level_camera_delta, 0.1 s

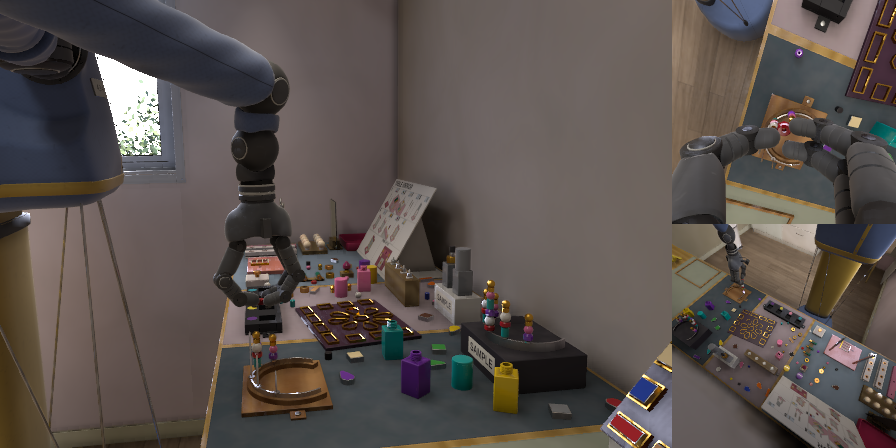R -130 267 851, 1 100 0, 90 -1 43, 5, tips 0 -16 158, 15 15 160, -15 9 159. Camera 393, 0 15 99, 100 1 0

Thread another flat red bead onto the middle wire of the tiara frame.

R493499457500513501498t500502499i500498500m500500500
